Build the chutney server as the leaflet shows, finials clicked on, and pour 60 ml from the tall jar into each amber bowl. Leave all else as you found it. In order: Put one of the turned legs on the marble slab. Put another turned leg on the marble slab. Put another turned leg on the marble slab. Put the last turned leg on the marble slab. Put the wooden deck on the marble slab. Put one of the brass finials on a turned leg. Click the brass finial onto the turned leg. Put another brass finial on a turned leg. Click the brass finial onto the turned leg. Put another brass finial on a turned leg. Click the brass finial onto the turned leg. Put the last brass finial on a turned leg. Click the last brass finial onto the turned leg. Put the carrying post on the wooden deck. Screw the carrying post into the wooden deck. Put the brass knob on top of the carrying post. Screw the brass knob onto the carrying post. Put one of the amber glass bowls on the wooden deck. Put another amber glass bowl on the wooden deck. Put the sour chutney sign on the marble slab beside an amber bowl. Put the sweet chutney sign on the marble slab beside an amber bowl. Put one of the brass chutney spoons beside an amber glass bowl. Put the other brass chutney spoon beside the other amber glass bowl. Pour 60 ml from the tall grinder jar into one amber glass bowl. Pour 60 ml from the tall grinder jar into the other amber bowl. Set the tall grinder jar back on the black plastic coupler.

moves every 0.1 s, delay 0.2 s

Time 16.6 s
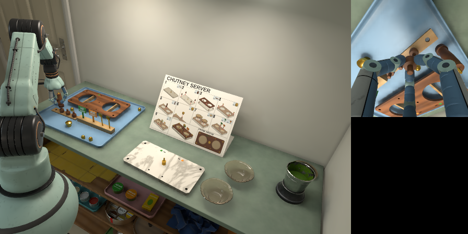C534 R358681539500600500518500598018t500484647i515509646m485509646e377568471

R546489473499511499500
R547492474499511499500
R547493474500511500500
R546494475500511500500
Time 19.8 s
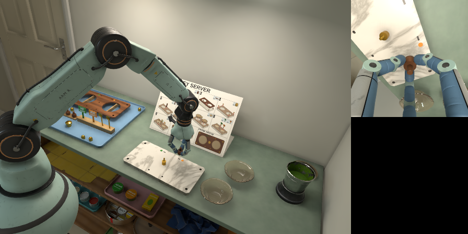C534 R526682451499600500600501504018t500484647i515508646m485509646e460566429

R542515488500505499500
R530515494500503499500
R518513500500502499500
R508507502
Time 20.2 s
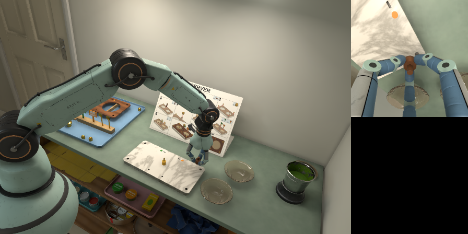C534 R540688447499600500600501497018t500484647i515508646m485509646e470579426

hold
hold
hold
R500501500
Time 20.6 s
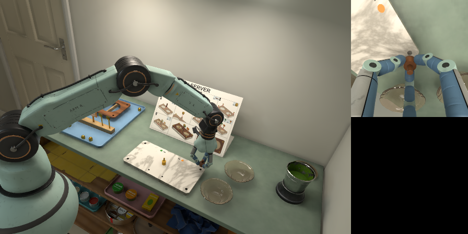C534 R542690447500600500600500496018t500484647i515508646m485509646e471582426

R500503500
R499505501499500499500
R499505501
R499505501
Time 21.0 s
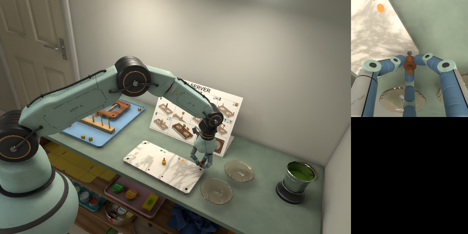C534 R542691447501600499600499497018t500484647i515508646m485509646e471582427

R500506501499500500500
R500506501
R500506501499500499500
R500506500
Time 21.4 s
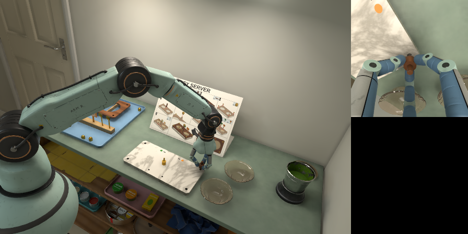C534 R542693448501600498600499496018t500484647i515508646m485509646e472584427

R500506500
R500506499
R500506500
R500505500
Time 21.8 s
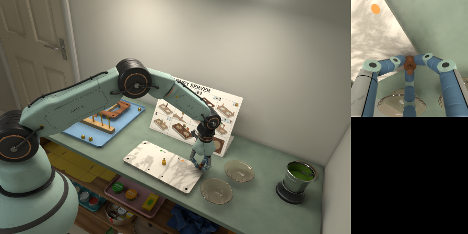C534 R542696448502600498600498497018t500484647i515508646m485509646e472585428

R500503500
hold
hold
R500500500
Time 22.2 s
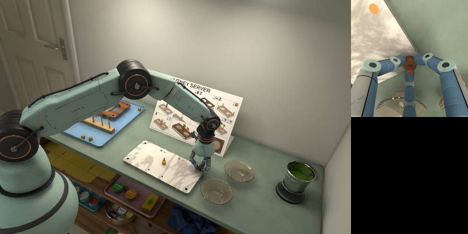C534 R542696448502600498600498497018t500484647i515508646m485509646e472586428

hold
hold
hold
Rt500510495i489493494m511492493
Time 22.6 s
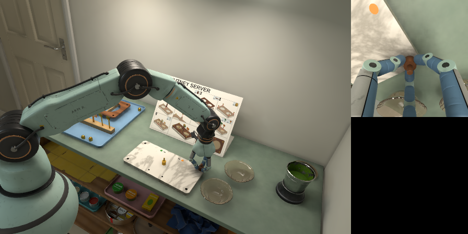C534 R542696448502600498600498497018t500484647i515508646m485509646e472585428

Rt500502499i497498499m503498499
Rt500498500i501501500m499501500
Rt500497500i503502500m497502500
Rt500493500i505503500m495503500
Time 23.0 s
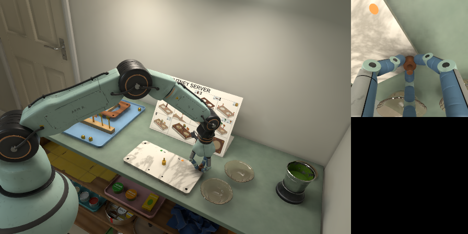C534 R542696448502600498600498497020t500482647i516509646m484509646e472585428

Rt500493500i506504500m494503500
Rt500495500i504502500m496502500
Rt500499500i501501500m499501500
R500498500
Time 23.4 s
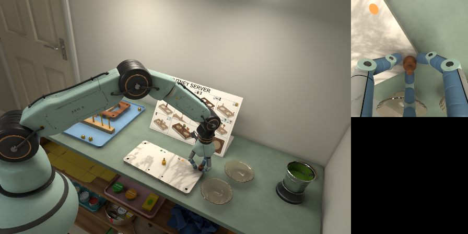C534 R542696448502600498600498497034t500475647i522512646m478513646e472586428

R500493500
R500486500
R497476501500498500500
R492467503500497500500
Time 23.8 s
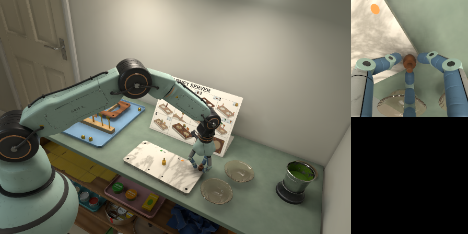C534 R542693448502600498600498497033t500476647i521512646m479513646e472584428

R484461508500496500500
R474460513500494501500
R466464517500492501500
R461470519500491501500
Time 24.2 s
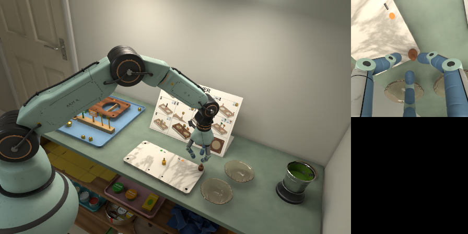C534 R536678451502600498600498503033t500476647i521512646m479513646e464571428

R458477520500490501500
R456482522500490501500
R455485523500490501500
R454488523500490501500
